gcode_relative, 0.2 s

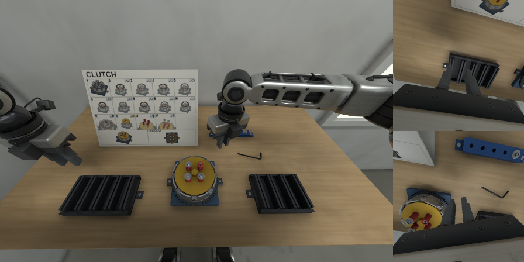R 397 -90 953, 0 0 -100, 39 -92 0, 16. L 310 360 982, 0 0 -100, 0 -100 0, 30. Base. Head 0 47. Camera 120 0 1311, 68 0 -73, 0 -100 0

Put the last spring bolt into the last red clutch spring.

T1 G91 G1 X30.0 Y-31.3 Z-11.5 A-0.5 B0.0 C20.4 S15.6
